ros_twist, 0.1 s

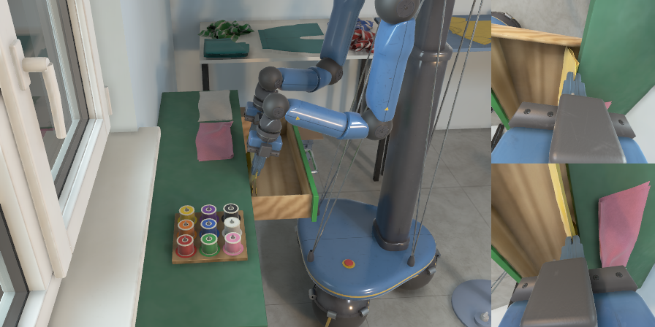R 444 61 789, 25 0 -97, 97 -1 25, 2. L 448 245 788, 25 -1 -97, 97 -1 25, 2. Base. Camera 565 1553 1682, -5 -83 -55, -100 7 0

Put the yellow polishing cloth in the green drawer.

right_twist: {linear: {x: -0.001, y: 0.006, z: -0.070}, angular: {x: 0.00, y: 0.00, z: 0.00}}
right_gripper: {position: 0.005}
left_twist: {linear: {x: 0.002, y: 0.005, z: -0.077}, angular: {x: 0.06, y: 0.00, z: 0.08}}
left_gripper: {position: 0.002}
cmd_vel: {linear: {x: 0.000, y: 0.000}, angular: {z: 0.00}}
